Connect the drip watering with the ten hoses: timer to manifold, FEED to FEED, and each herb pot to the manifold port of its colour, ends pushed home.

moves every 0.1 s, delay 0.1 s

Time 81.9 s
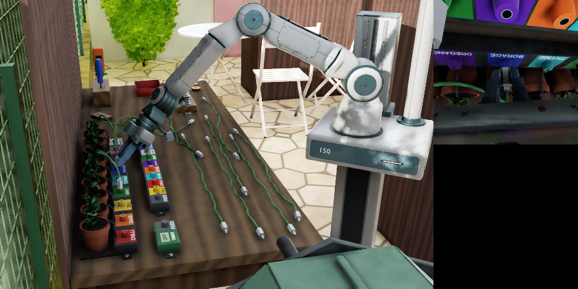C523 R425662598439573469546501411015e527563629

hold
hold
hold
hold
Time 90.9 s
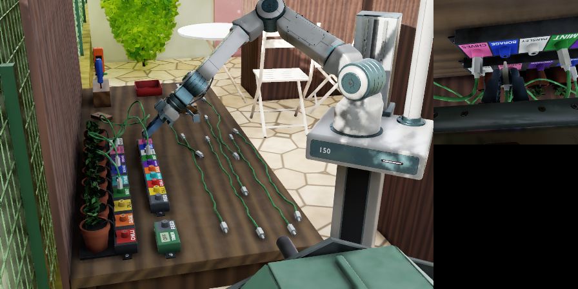C523 R441658641429569486520500402015e547567682

hold
R500502499
R500504499501499501500
R499505499
R500506500
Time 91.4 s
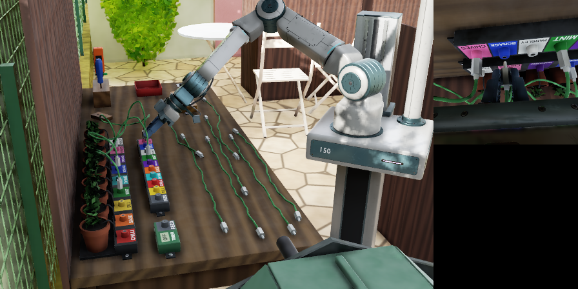C523 R441658641429569486520501402015e547568683

R500506500
R500506500
R500506500
R500507500
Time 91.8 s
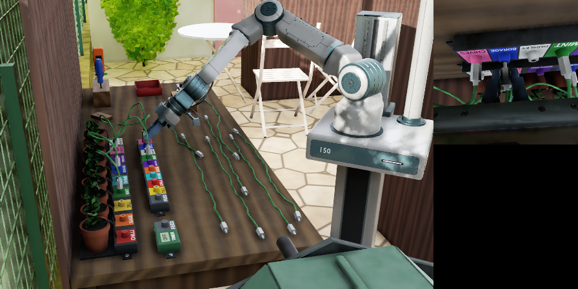C523 R441661641429568486521501402015e546570684

R500509500
R500510500
R500511500
R500513500
